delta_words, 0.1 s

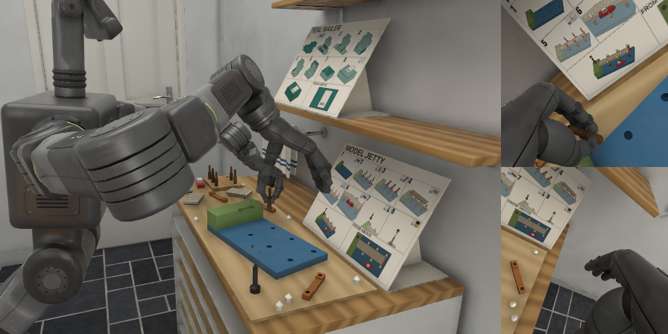R 78 242 718, 0 100 0, 98 0 18, 96, tips 15 -12 123, 21 106 124, 4 106 125, -13 107 122, -28 104 102. L 59 431 1153, -1 100 0, -94 -1 -35, 4, tips 15 -35 124, 24 -51 125, 6 -58 125, -10 -43 56, -22 -42 51. Base. Camera 1295, 0 27 96, 100 0 0

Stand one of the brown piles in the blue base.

R right 0 tipaway 0 L right 10 down 29 near 32 cw 1 close 4t500491498i499503499m500506497r500501500l500500500 B500500500
